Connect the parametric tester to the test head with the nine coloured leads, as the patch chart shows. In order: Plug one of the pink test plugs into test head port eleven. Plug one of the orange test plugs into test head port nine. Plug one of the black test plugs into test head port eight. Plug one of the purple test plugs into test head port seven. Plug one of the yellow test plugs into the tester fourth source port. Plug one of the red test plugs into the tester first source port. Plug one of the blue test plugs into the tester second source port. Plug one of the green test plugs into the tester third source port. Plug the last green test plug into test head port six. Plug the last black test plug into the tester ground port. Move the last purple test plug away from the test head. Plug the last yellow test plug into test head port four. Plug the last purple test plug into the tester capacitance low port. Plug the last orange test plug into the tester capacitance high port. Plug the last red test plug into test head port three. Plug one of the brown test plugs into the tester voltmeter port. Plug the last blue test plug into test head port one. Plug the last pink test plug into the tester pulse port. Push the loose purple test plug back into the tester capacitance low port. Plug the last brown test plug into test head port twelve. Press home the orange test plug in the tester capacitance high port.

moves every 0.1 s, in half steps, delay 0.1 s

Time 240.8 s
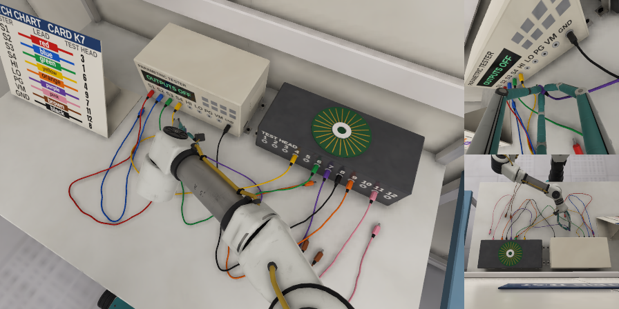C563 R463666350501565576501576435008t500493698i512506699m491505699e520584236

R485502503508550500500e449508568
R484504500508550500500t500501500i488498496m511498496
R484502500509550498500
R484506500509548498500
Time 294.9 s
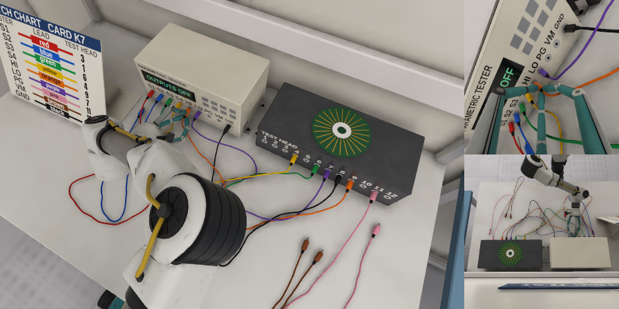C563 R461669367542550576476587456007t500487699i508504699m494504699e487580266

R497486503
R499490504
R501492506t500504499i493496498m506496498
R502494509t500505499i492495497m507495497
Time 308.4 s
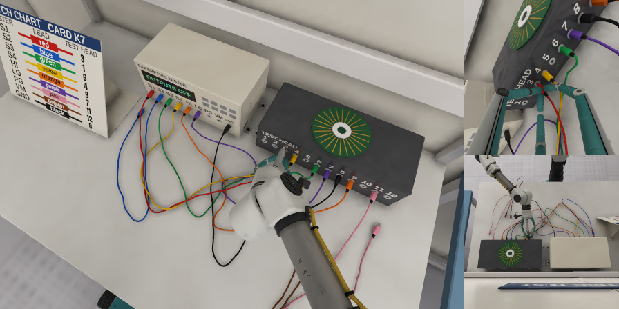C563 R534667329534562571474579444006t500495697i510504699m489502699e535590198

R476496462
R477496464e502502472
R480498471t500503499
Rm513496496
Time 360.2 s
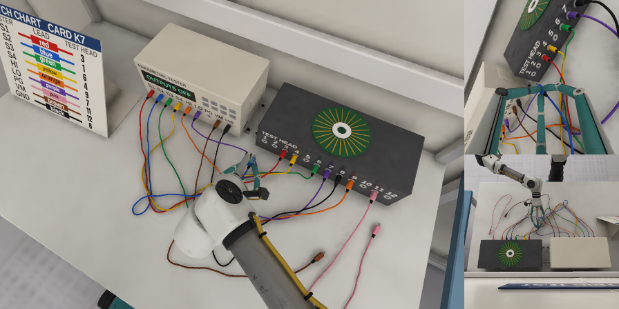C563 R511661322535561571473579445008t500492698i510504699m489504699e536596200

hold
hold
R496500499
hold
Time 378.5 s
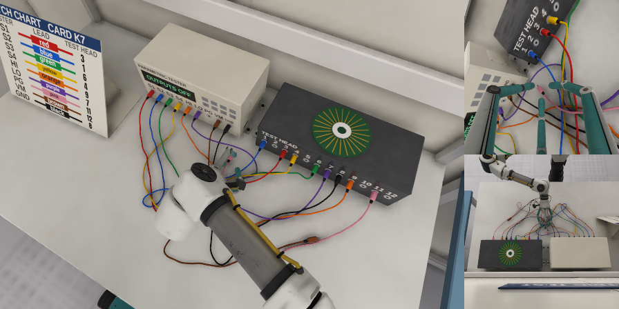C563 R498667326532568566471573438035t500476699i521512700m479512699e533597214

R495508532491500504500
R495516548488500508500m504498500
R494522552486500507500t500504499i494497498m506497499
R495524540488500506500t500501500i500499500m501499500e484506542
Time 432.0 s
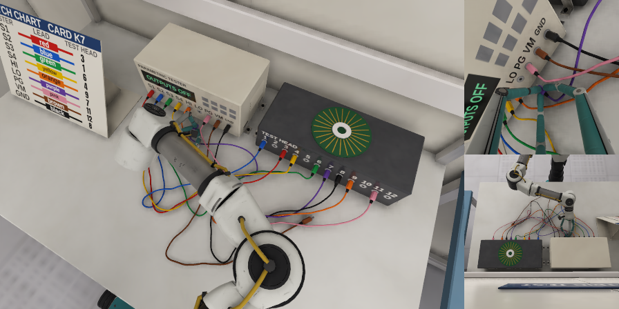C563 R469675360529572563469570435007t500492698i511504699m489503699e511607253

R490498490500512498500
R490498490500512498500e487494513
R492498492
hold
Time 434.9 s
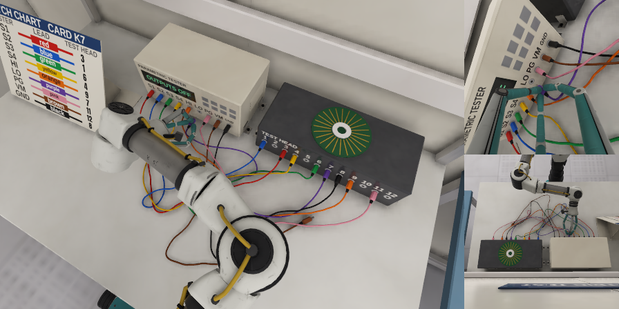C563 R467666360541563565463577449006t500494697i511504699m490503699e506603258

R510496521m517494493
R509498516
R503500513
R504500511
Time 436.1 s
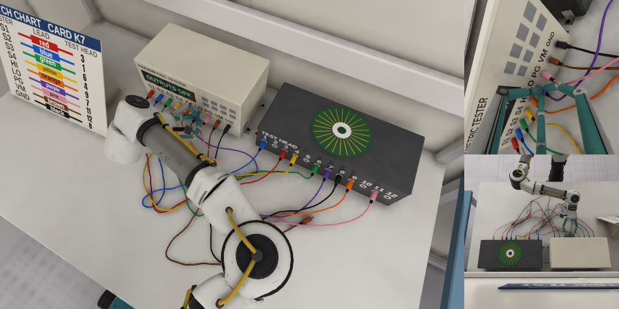C563 R470666366538564567461577450005t500496696i510504699m490504699e507605257

R508498512
R509498512m525487489e498496502
R511498515t500508498
R511498515
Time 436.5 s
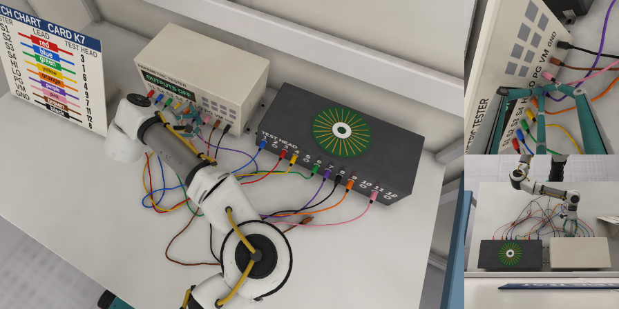C563 R471666366538564567461577449003t500498695i510504699m490505699e507604257

R511500515
hold
Rt500504499i472489488
R510502510
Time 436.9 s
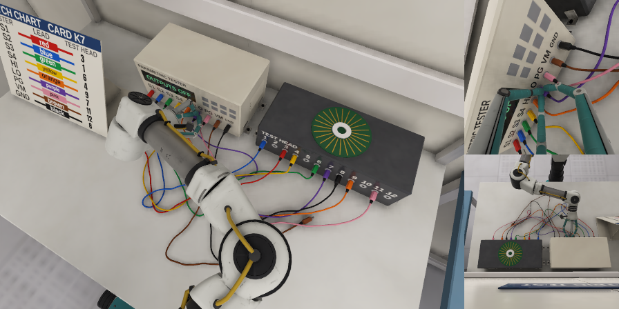C563 R471666367538564567461577450003t500499696i510504699m490505699e507604257

Ri471490487m525487488
hold
Ri472491488m526488488
R505500505t500502499i485495495m514494495
R502500502t500499500i500499500m501500500
R500500500i501500500m499500500
R497498497t500498501i501501500m499500500
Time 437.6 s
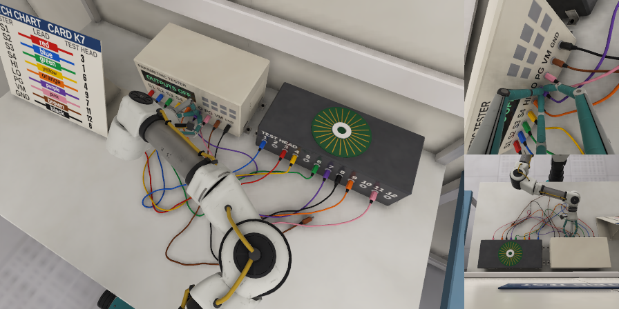C563 R472666368538564567461577450004t500499695i510505699m489505699e507604258

R492490490t500497501i501501500m499501500
R489476483t500497501i502502500m499501500
R486464470t500493501i504503500m497503500
R487454458500502500500t500485502i508506500m492506500
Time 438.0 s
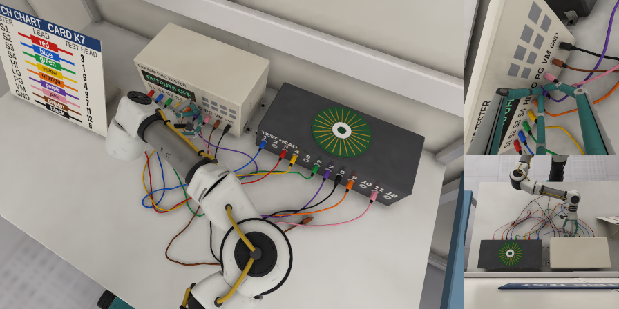C563 R471665367539563567461577450009t500496696i512506699m487506699e507603257

R501458441498506500500t500485502m493505500
R529468420498510500500t500489502
R557482404496514499500t500494501m499501500e553482440
R574492394496516499500e560486428
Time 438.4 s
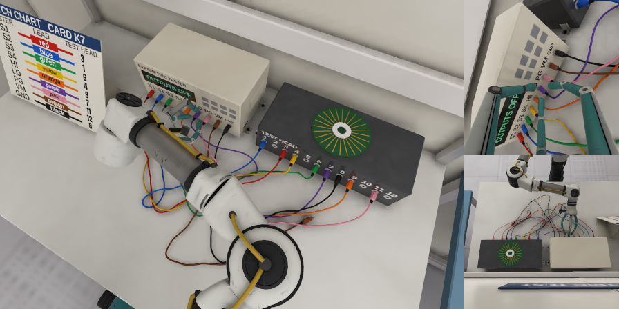C563 R472659359540563566460577451032t500479699i520511699m479511699e510599254

R583496390496518499500e562490420
R585496390496520499500e560494415
R587498391496520499500e557496413
R587498391494520499500
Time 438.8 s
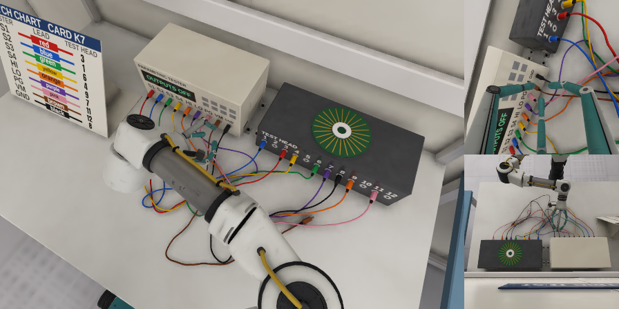C563 R485658341546564561455576453034t500476699i520511699m479511699e520597241

R587498391494520499500
R585496390494518501500
R585496390496518501500
R585498390496520499500e542504389
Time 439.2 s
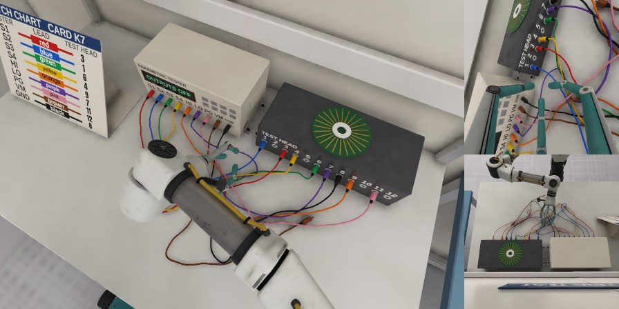C563 R500658323552566554451575456034t500476699i520511699m479511699e529597226

R587498391496520499500e535502385
R587498391496520499500
R587496391496520499500
R585498390496518499500
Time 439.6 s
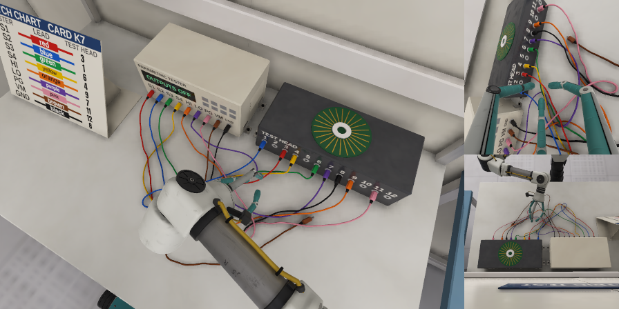C563 R515658305557567548446575460034t500476699i520511699m479511699e535598207

R584498392494518499500
R586498393496520499500
R585508407496518499500
R583528433496516499500e496522411
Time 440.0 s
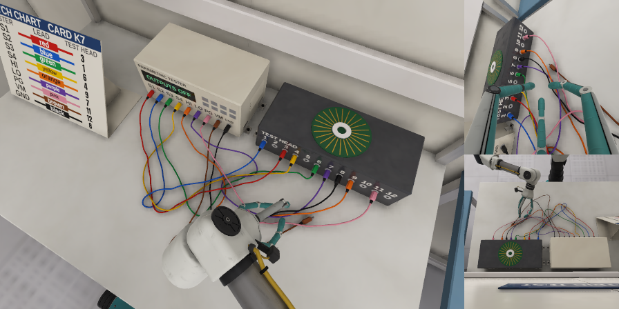C563 R530658287562568540443574464034t500476699i520511699m479511699e538601187

R569546467496512499500
R549550499
R528540513
R511524513
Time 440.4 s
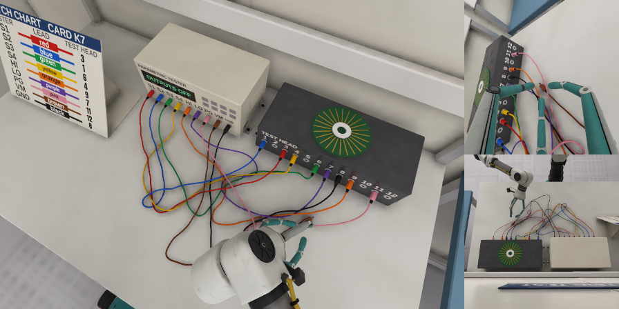C563 R542664279565568534440573468034t500476699i520511699m479511699e537604176

R503508507
hold
hold
hold
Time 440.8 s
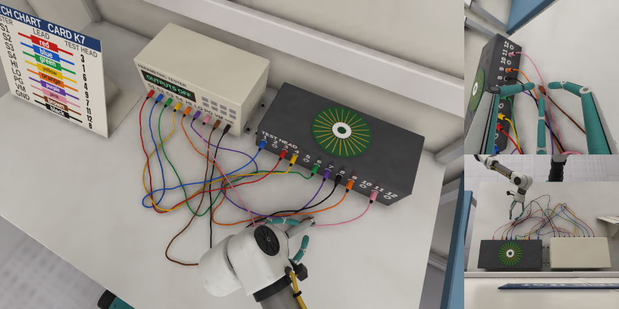C563 R544667280565568534440573468034t500476699i520511699m479511699e537605178

hold
hold
R498496500
R498494502
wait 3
R484506500t500502500i498499500m503499500
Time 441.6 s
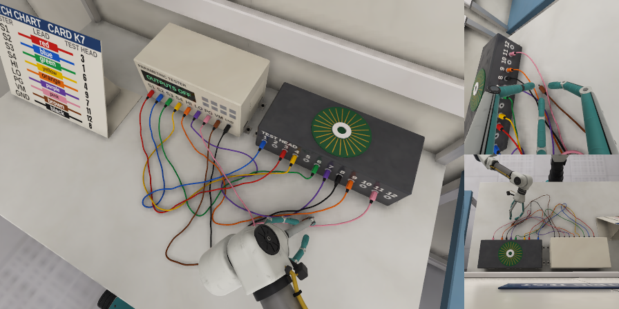C563 R544667280565568534440573468034t500476699i520511699m479511699e538605178

R469516501t500504500i496498500m504498500
R456526502502502500500t500504500i496498500m504498500
R454530504t500504500i496498500m504498500
R462530504t500504500i496498500m504498500
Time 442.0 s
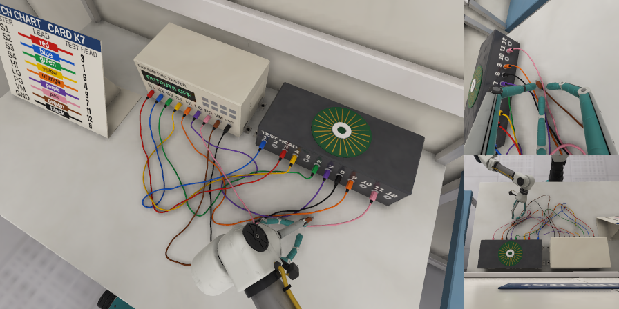C563 R540670281565568534440573468026t500480699i517510699m483510699e538605180

R473530502t500504500i496498500
R485530501t500501499i498499499m502498499
R492528500t500505498i493496497m508495497
R494520499t500504500i497498500m504498500
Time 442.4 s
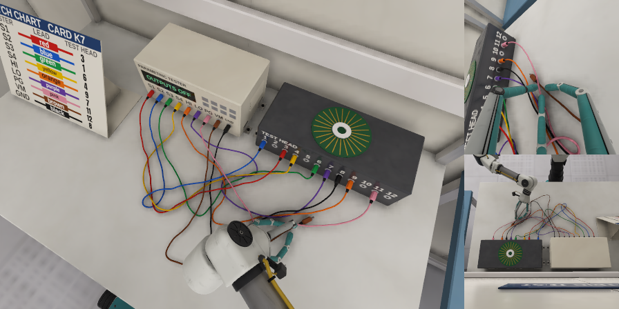C563 R536675281565568534440573469017t500484699i513507699m487507699e538607185

R496512499t500502501e500498498
R495506497t500501502i500500502m501500502
Rt500503501i497499501m503498501
Rt500504500i497499500m504498500
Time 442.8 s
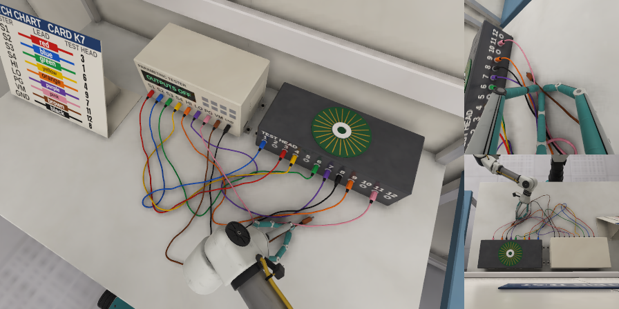C563 R535678281565568534440574469009t500488700i510504699m492504699e538607186

Rt500506500i496499500m504498500
Rt500505500i496499500m505498500
Rt500505500
Rt500506500i495499500m506498500
Rt500507499i494498499m507497499
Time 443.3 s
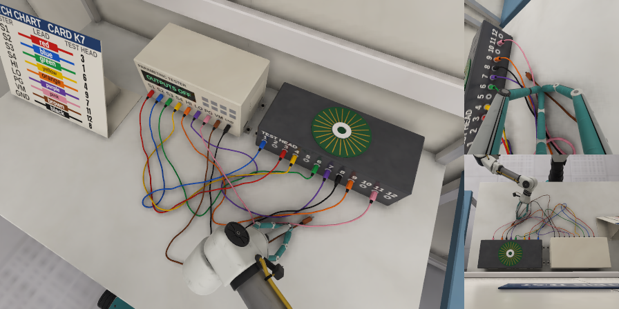C563 R535678281565568534440573469000t500494701i507502700m495502701e538607186

Rt500508499i494498499
Ri493497499
Ri492497499
hold
Rt500510496i491496496m510495496
Rt500515494i486493493m516492493
Ri485493493
hold
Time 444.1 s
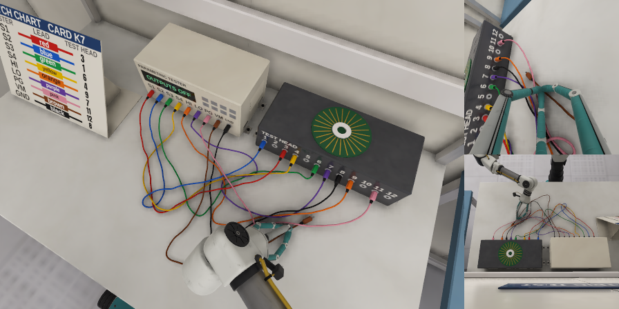C563 R535678281565568534440573469000t500496701i506502701m495502701e538607186

R497500495
R489500483
R482502471
R476502460
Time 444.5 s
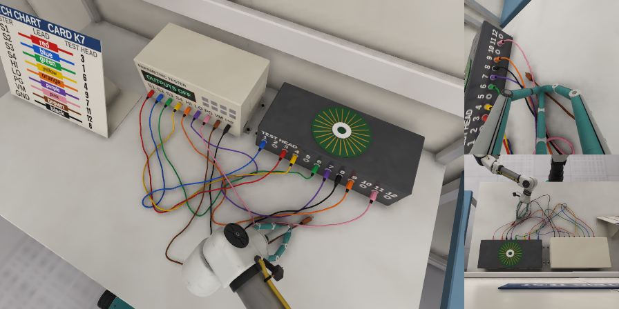C563 R535678280565568534440574469000t500496701i506502701m495502701e538607186

R473502455
R474500453
R472500453
R472500451
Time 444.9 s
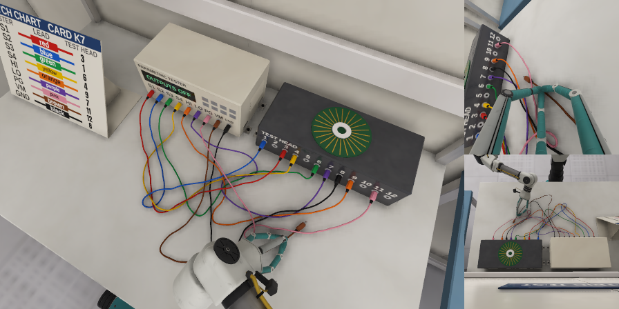C563 R531678273565568534440574469000t500496701i506502701m495502701e538608182

R472500453
R473500455
R478500460
R483500474
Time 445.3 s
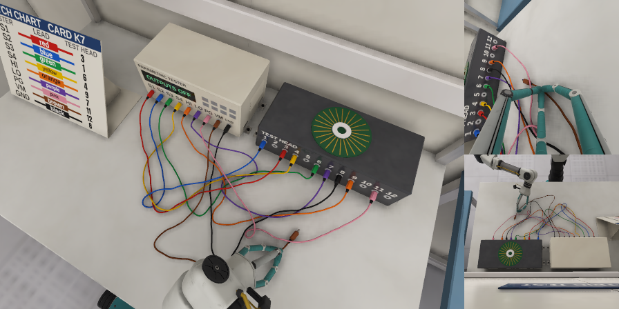C563 R527678266565568534440574469000t500496701i506502701m495502701e538608177

hold
hold
hold
R497498497
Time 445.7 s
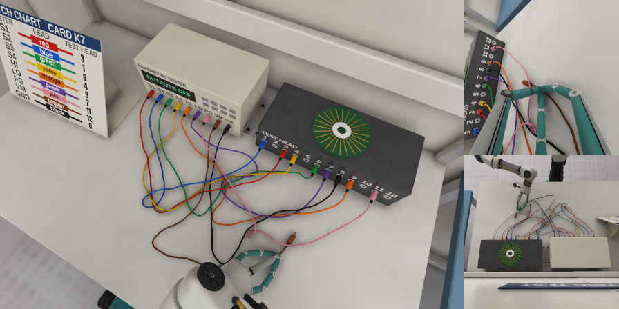C563 R526678264565568534440574469000t500496701i506502701m495502701e537609176

R496492499t500512495i487494494m514493494
R496484499t500504497i495498497m506498496
R498476500t500491498i505504498m494504498
R500464500498496502500t500488499i508505499m491505498
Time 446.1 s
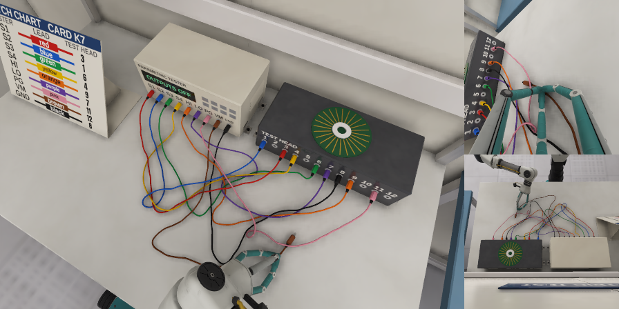C563 R526677264565568534440573469000t500496700i506503700m495503701e537608176

R504460501498492502500i509506499m490506499
R508466500495484503500i505503500m495503500
R515476499495478505500
R516486500492472506500
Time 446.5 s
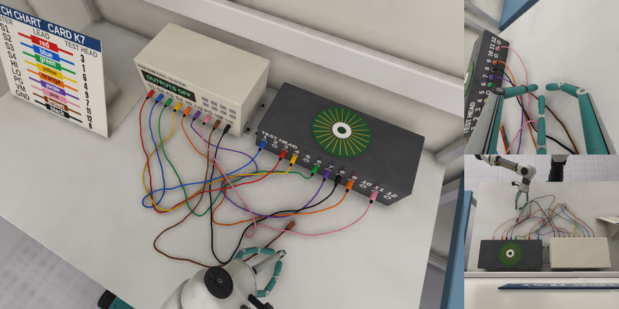C563 R527672264562570536440572464020t500484700i515509699m485508699e537607171

R518492500492470506500
R520492501492470506500
R520492501492470506500
R520492501492470506500
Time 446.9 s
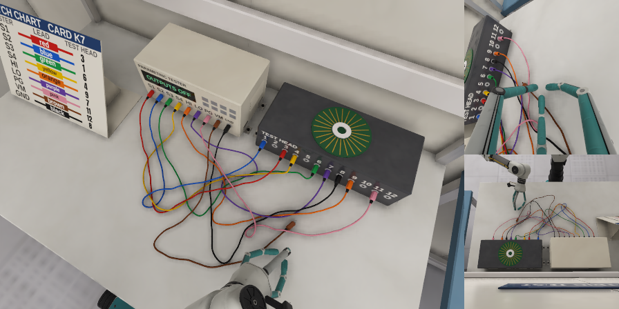C563 R530671265553574542445568452020t500484700i514508699m486508699e534608158

R518492500492470506500
R518492502492472506500
R518492502492472506500
R520494503492470506500
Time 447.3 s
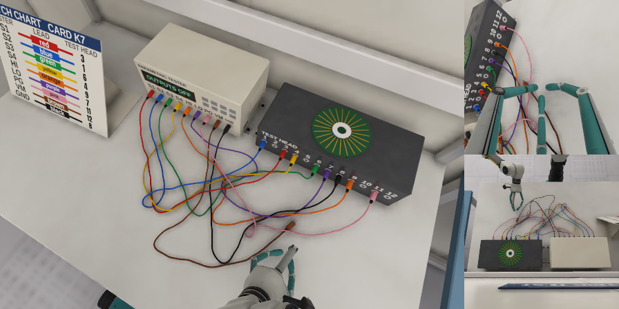C563 R533670265543578546451563440020t500484700i514508699m486508699e530610149

R520494501492470506500
R520492501492470506500
R520492503492470506500
R520492503492470506500
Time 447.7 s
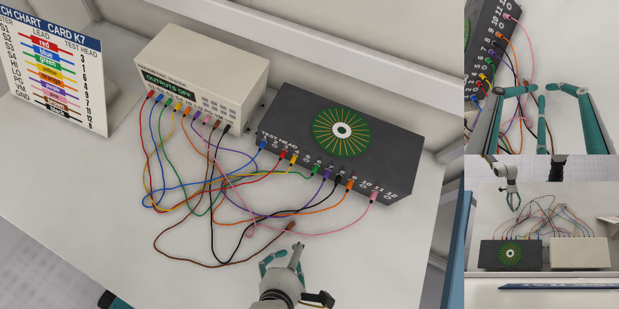C563 R535670266532581548459558429020t500484700i514508699m486508699e528611144

R520494503492470506500
R520494503492470506500
R518494502492472506500
R516494504492474506500
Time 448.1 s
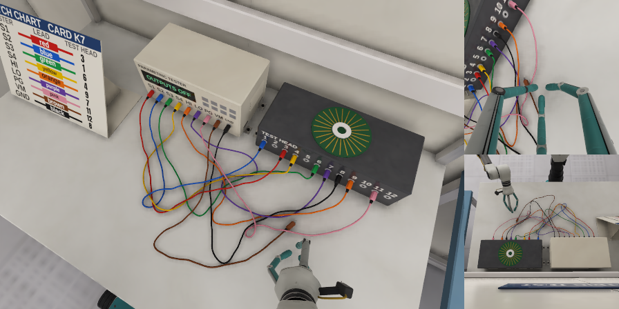C563 R538669266521585549470553421020t500484700i514508699m486508699e527611142

R514494503495478505500
R508494502
R502496500498492502500
R498496500
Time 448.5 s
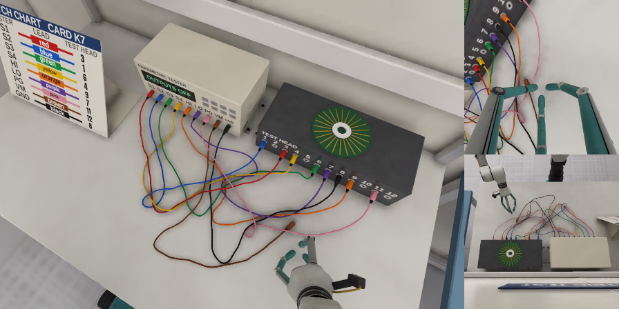C563 R540669266513587548478550416020t500484700i514508699m486508699e528611143

hold
hold
hold
R503504513500498500500t500499500
R508510528498496500500
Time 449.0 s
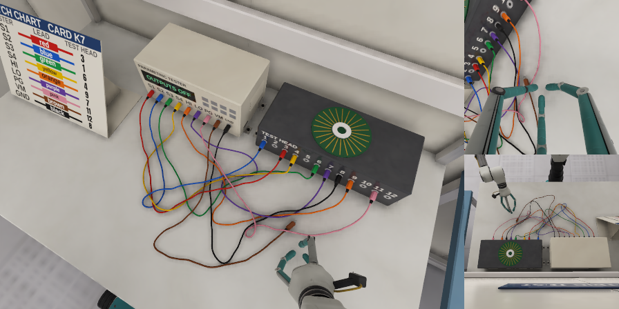C563 R540669267513587548478549416020t500484700i514508699m486508699e528611143

R511516542496494501500
R514520548496494501500
R511522542
R507524532498496500500
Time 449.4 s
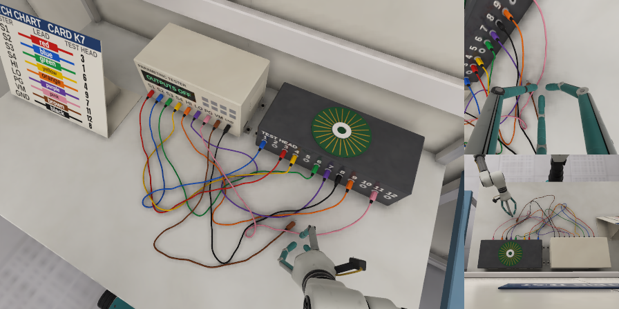C563 R542672273510588546481548414021t500483700i514508699m486508699e531610149

R503524521
R501522513t500503500i499499501m502499501
R498516508t500505500i497498501m503498501
R499508504t500505500i496498500m504498500
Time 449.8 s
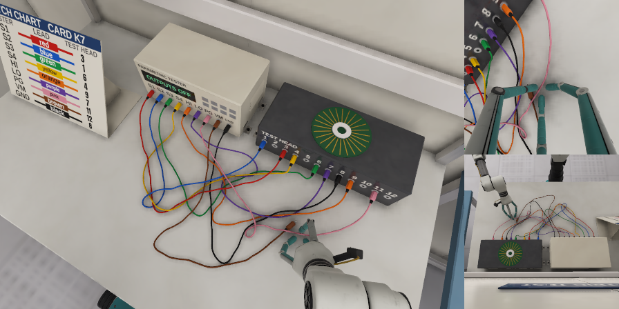C563 R544676276510588546482547414019t500485700i514508700m486508700e532610154

R499502504t500505500i495497500m505497500
Rt500505500i495498500m505497500
R498500502t500505500i496498500m505498500
R498500502t500506500i495498500m505498500
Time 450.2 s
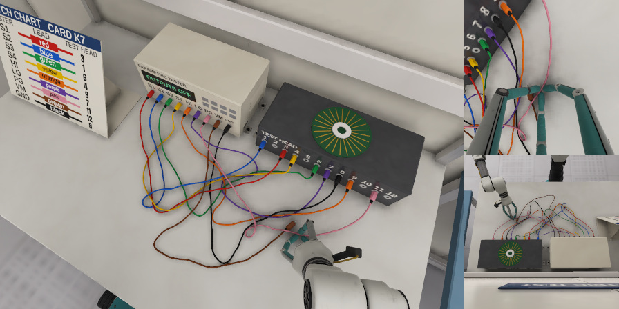C563 R544677277510588546482547414006t500491700i509505700m492504700e533610155

Rt500507499i495497499m506497499
Rt500507499i494497499m506497499
Rt500503499i494496499m503499499
hold
Rt500507497i494496497m507496497
Rt500512496i489494495m512493495
hold
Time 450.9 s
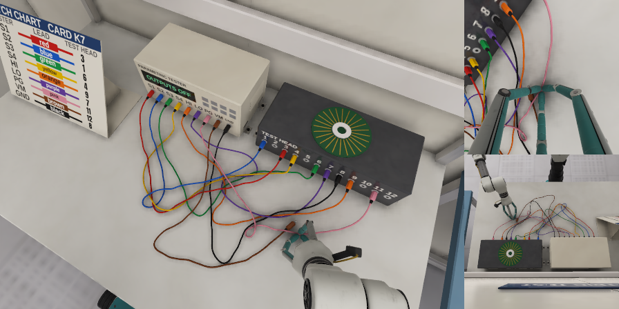C563 R544677277510588546482547414004t500492701i508503701m492504700e533610155

hold
hold
R496486499
R496474499
R499462504500500502500
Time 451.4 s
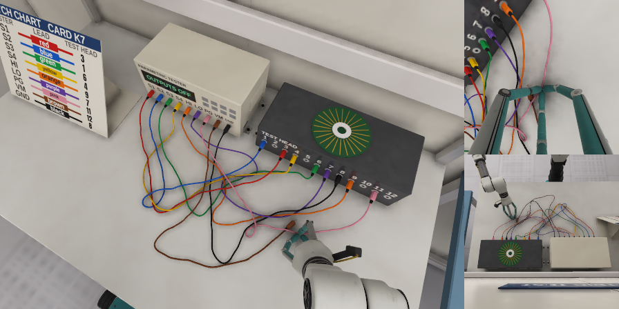C563 R544677277510588546482547414002t500494700i507504700m494504700e533610155

R502460511e506490510
R507470524e509486525
R511482540
R517490549
